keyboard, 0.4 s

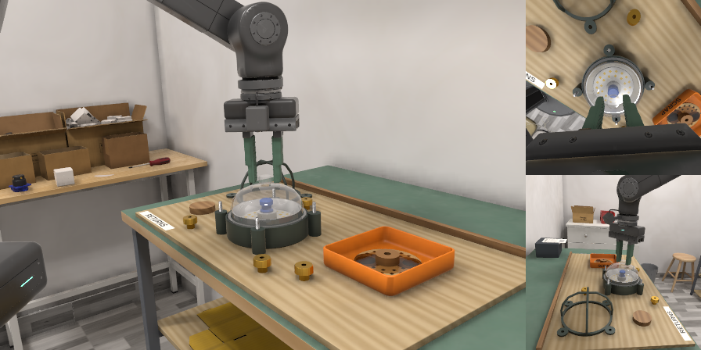R -6 188 754, 0 100 0, 98 0 -19, 29. Camera 298, -1 24 97, 100 5 0

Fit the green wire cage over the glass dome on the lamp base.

> r5 s1 z9
